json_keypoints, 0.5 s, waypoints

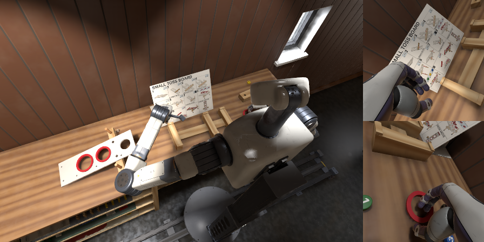R 423 -456 35, 0 0 -100, 71 70 0, 32, tips 15 24 124, 24 70 125, 6 70 125, -10 40 66, -21 40 59. L 451 203 301, 1 1 -100, -82 58 0, 14, tips 15 -32 124, 21 -61 125, 4 -61 125, -12 -62 121, -27 -64 109. Base. Camera -189 484 1362, 47 -27 -84, -42 -91 6
{"right": {"points": [422.9, -456.5, 154.8, 404.4, -474.6, 34.8, 441.1, -438.4, 34.8], "thumb": [14.8, 23.7, 124.2], "index": [24.0, 70.1, 125.5], "middle": [6.4, 70.4, 124.8], "ring": [-10.0, 39.7, 66.2], "little": [-21.4, 39.6, 59.4]}, "left": {"points": [450.6, 201.7, 421.3, 437.2, 212.9, 301.3, 465.2, 193.0, 301.3], "thumb": [14.9, -31.9, 124.4], "index": [21.0, -61.5, 125.4], "middle": [4.4, -61.3, 125.4], "ring": [-12.5, -61.6, 121.4], "little": [-27.1, -64.1, 108.8]}, "base": [0.0, 0.0, 0.000]}

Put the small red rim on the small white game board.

{"right": {"points": [422.8, -456.7, 137.4, 404.0, -475.1, 17.5, 441.4, -438.8, 17.4], "thumb": [14.8, 23.4, 124.3], "middle": [6.4, 70.3, 124.8], "ring": [-10.0, 40.7, 66.2], "little": [-22.0, 39.4, 58.7]}, "left": {"points": [450.6, 201.7, 421.4, 437.2, 212.8, 301.5, 465.2, 193.0, 301.4], "thumb": [15.1, -31.9, 124.8], "index": [21.0, -61.7, 126.1]}, "base": [0.0, 0.1, 0.000]}
